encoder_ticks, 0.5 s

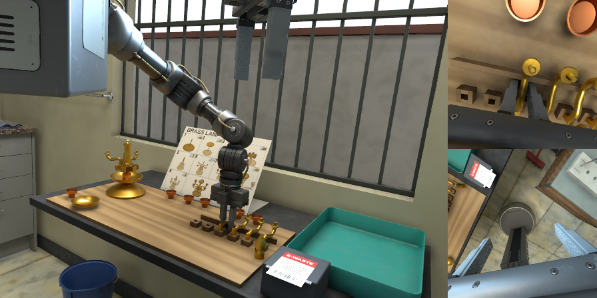R joints 122 27 -93 140 -75 27 -154, 350 -164 466, 0 0 -100, 0 -100 0, 110. L joints 57 40 -92 81 -62 -21 -9, 472 324 32, 0 0 -100, 69 -72 0, 18. Torso joints 931. Camera 215 -570 437, 24 95 -18, 97 -23 8
3440,2359,995,3646,1200,2361,299,110,2695,2498,1000,2971,1344,1809,1943,18,931

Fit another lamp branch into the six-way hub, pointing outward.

3441,2359,995,3647,1200,2361,300,110,2706,2508,1007,2997,1323,1810,1961,0,931
